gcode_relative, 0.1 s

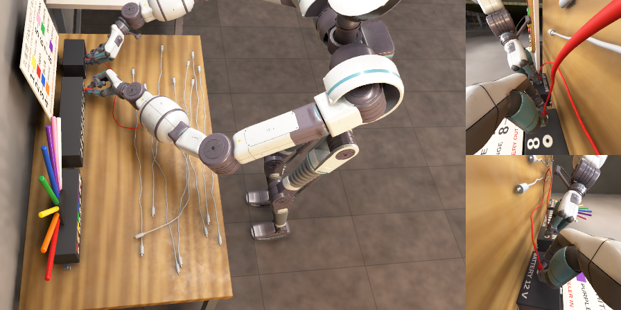R 881 -378 49, 86 5 -51, 1 99 12, 0, tips 19 45 152, 24 72 156, 9 56 79. L 874 -221 45, 86 -5 -51, -1 99 -13, 0, tips 17 -46 152, 25 -70 155, 9 -56 79. Base. Camera 694 1027 1608, -19 -50 -85, -98 13 15

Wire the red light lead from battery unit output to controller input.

T1 M100 (thumb) 0.2 -1.0 0.0
T1 M100 (index) -0.4 1.3 -0.5
T2 G91 G1 X-0.4 Y0.1 Z-0.3
T2 M100 (thumb) -0.1 5.2 2.8
T2 M100 (index) -1.0 -5.0 3.5
T2 M100 (middle) 0.0 -1.2 -1.1
